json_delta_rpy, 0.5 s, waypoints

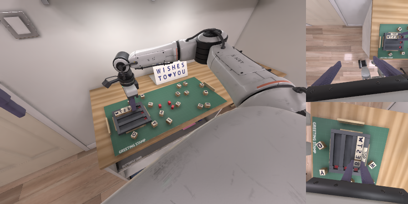R 503 -167 49, 0 0 -100, 99 -15 0, 25. L 440 199 297, 0 0 -100, 0 -100 0, 128. Base. Camera 135 -46 490, 55 -39 -74, -58 -82 0

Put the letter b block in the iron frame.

{"right": {"position": {"x": 0.6, "y": 2.5, "z": -7.2}, "rotation": {"roll": 0.0, "pitch": -0.1, "yaw": -0.1}, "grip": 0.31}, "left": {"position": {"x": -0.2, "y": -0.4, "z": -0.3}, "rotation": {"roll": 0.1, "pitch": 0.0, "yaw": 0.0}}}
